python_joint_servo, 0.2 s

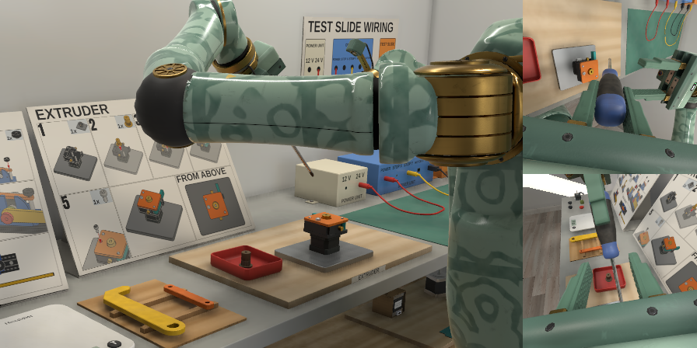R joints 73 48 -59 109 -85 51 -56, 515 -56 256, 20 91 -37, 98 -15 16, 48. L joints 94 34 -70 93 -94 82 20, 527 32 269, 1 -70 -72, -24 -70 68, 29. Torso joints 289. Base. Camera -304 951 450, 66 -71 -22, -73 -69 4
right.servo_j([1.281, 0.836, -1.028, 1.908, -1.487, 0.890, -0.977])
right.gripper.move(0.048)
left.servo_j([1.641, 0.595, -1.215, 1.624, -1.646, 1.433, 0.342])
left.gripper.move(0.029)
torso.move(0.289)
base.move(0.000, 0.000, 0.000)

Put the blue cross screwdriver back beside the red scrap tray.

right.servo_j([1.295, 0.764, -1.063, 1.864, -1.525, 0.882, -0.954])
left.servo_j([1.641, 0.596, -1.214, 1.624, -1.645, 1.432, 0.342])
left.gripper.move(0.000)
